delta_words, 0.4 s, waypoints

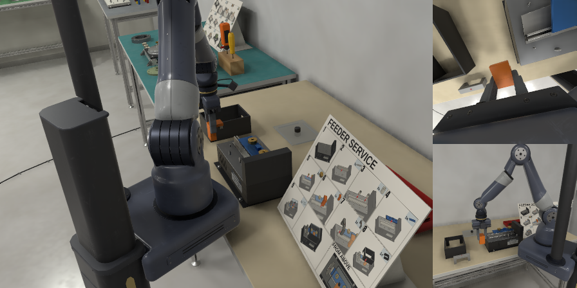R -80 664 1336, 0 100 0, 31 0 -95, 33. Base. Camera 1629, -5 48 88, 100 10 0

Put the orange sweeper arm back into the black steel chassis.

R right 47 up 31 near 93 ccw 1 close 33 B500500500
